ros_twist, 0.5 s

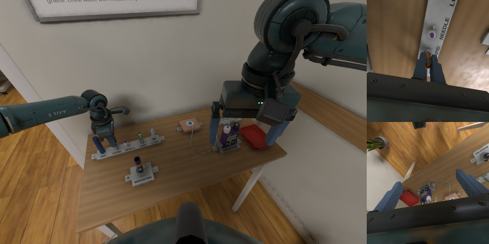R 334 -113 301, 0 0 -100, 0 100 0, 110. L 518 307 52, 0 1 -100, -93 -37 0, 11. Base. Camera 113 3 543, 74 2 -67, 3 -100 0

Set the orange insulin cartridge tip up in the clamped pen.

right_twist: {linear: {x: 0.000, y: 0.000, z: 0.000}, angular: {x: 0.00, y: 0.00, z: 0.00}}
right_gripper: {position: 0.110}
left_twist: {linear: {x: -0.006, y: -0.010, z: 0.117}, angular: {x: 0.00, y: 0.00, z: 0.00}}
left_gripper: {position: 0.008}
cmd_vel: {linear: {x: 0.000, y: 0.000}, angular: {z: 0.000}}
